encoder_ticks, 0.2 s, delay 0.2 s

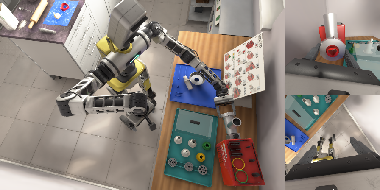R joints 149 42 -125 94 -49 97 -138, 404 -230 1260, 0 0 -100, 0 -100 0, 110. L joints 48 23 -41 34 -25 46 -133, 689 186 961, 71 -70 3, -66 -69 -31, 75. Torso joints 474. Base. Camera 627 -367 2076, -35 25 -90, 73 68 -9
3738,2521,627,3119,1488,3149,474,110,2595,2305,1577,2439,1766,2572,529,75,474,0,0,2048

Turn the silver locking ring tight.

3737,2521,627,3119,1488,3149,474,110,2591,2295,1609,2433,1733,2576,354,89,474,0,0,2048
